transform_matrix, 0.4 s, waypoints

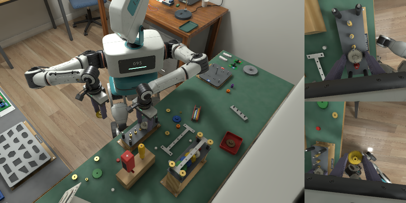R 353 -235 147, 0 0 -100, -84 -54 0, 49. L 418 -22 62, 0 0 -100, -85 -53 0, 64. Base. Camera 1070 -160 1029, -63 17 -76, 24 97 2
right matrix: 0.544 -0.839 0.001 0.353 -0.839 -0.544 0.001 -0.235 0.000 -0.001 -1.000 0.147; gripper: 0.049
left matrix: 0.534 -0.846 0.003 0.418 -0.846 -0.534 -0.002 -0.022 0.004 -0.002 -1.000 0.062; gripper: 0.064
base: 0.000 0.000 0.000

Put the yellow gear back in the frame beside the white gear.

right matrix: 0.537 -0.844 0.001 0.372 -0.844 -0.537 0.000 -0.192 0.000 -0.001 -1.000 0.146; gripper: 0.040
left matrix: 0.533 -0.846 0.000 0.414 -0.846 -0.533 -0.004 -0.010 0.003 0.002 -1.000 0.130
